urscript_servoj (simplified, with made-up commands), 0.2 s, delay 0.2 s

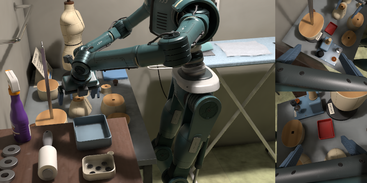R joints 41 38 -62 90 -98 58 -52, 454 -83 123, 4 61 -79, 100 -6 0, 110. L joints 91 64 -103 97 -65 54 -53, 491 246 275, 15 -53 -84, -97 -26 -1, 110. Torso joints 482. Base. Camera 495 1497 872, -16 -89 -42, -98 19 -3
right: servoj([0.7113, 0.6656, -1.0804, 1.5784, -1.7156, 1.0133, -0.9002])
right: rq_move(0)
left: servoj([1.5842, 1.1148, -1.8006, 1.6904, -1.1328, 0.9507, -0.9309])
left: rq_move(0)
set_torso([0.482])
set_base([0.000, 0.000, 0.0000])

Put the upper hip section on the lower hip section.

right: servoj([0.4888, 0.9180, -1.0157, 1.7734, -1.5583, 0.8771, -1.0964])
left: servoj([1.6271, 1.2641, -1.7825, 1.8303, -1.1514, 0.9480, -0.8251])
set_base([0.000, 0.000, -0.0002])
